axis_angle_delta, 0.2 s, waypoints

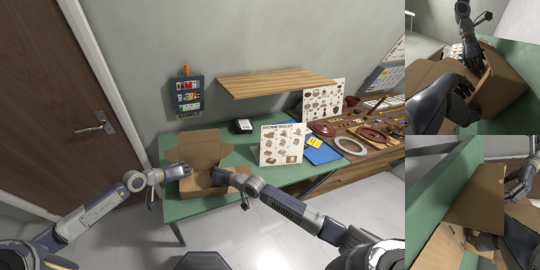R 498 -82 21, 75 3 -67, -4 100 -1, 0, tips 15 42 124, 22 57 126, 4 53 124, -12 51 120, -28 53 109. L 470 100 72, 54 -16 -83, -14 95 -27, 39, tips 15 -22 123, 21 -79 125, 4 -74 124, -12 -73 122, -28 -75 109. Base. Head 0 43. Camera 112 0 669, 73 0 -68, 0 -100 0

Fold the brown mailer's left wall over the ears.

right position: 0.1 -0.1 -1.4; rotation: -0.31 -0.86 -0.40 2.3; gripper: 0.0; thumb: 0.3 2.8 -1.4; index: -0.2 -1.6 -0.6; middle: 0.0 -0.6 -0.3; ring: 0.0 -0.1 0.0; little: 0.0 -0.1 0.0
left position: 0.1 0.1 -0.9; rotation: 0.96 -0.27 0.07 7.3; gripper: 2.2; thumb: 0.1 -0.4 0.0; index: 0.0 0.2 0.0; middle: 0.0 0.2 0.0; ring: 0.0 0.1 0.0; little: 0.0 0.1 0.0
base: 0.0 0.0 0.0
